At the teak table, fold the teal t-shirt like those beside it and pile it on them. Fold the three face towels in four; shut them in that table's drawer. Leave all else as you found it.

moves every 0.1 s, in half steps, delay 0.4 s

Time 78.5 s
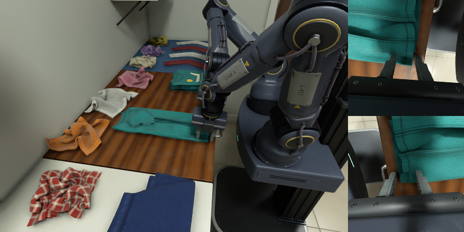C538 R529636420487599489402490520040e542548498 L524636391493599515598510482039e557520337

hold
hold
R497504501502500501500
R494504501502500501492 L494504501502500501492
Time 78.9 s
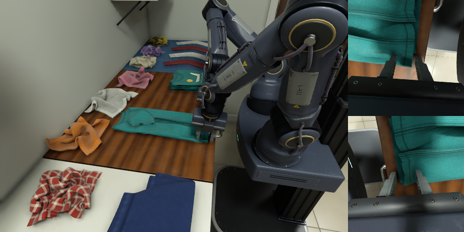C538 R529637420487599489402490520039e541548498 L524637391492599514598510482039e556521338

R492504502 L492504502
R492504502499500502493 L487504501501500503494
R492504502 L489504502
R493504503500500500494 L492504502501500503494
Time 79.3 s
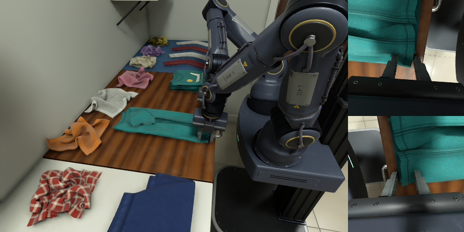C538 R530637420488599490402491519034e541548497 L525637391493599514598509482033e555521338

R492504502 L489504502
R493504503500500500495 L490504501501500503495
R493504503 L489504502
R493504503 L492502502502500501495
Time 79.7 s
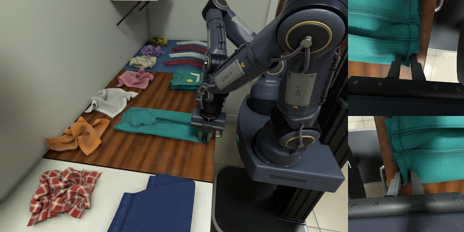C538 R528637420488599490402490519019e541548498 L523637391494599514598509482020e554521338

R493504503 L493502500
R495504504500500500495e495512504 L494504501
R496504502 L496504502
R498506503 L497504501
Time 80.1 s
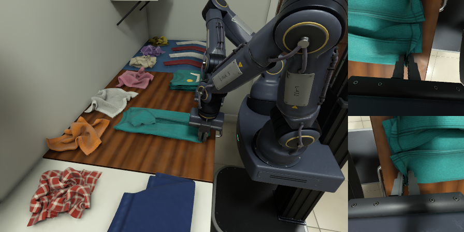C538 R527637420487599489402489519008e541549498 L521637391493599514598510483007e553521338

hold
hold
R499506502
R499502502 L500500500
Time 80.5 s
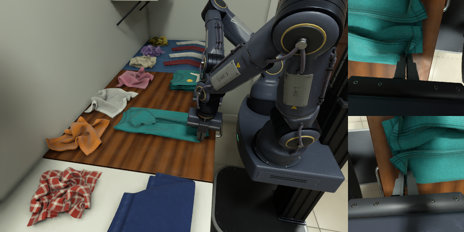C538 R525637420487599489402489519004e540550499 L520637391492599514598510483002e553522338

R498484503 L498482499
R496464502 L497462501
R493446500 L494444501
R486438503501500498500 L489438502498502499500
R475438505e514492511 L475436505
R464440508499500497500 L466440509499500497500
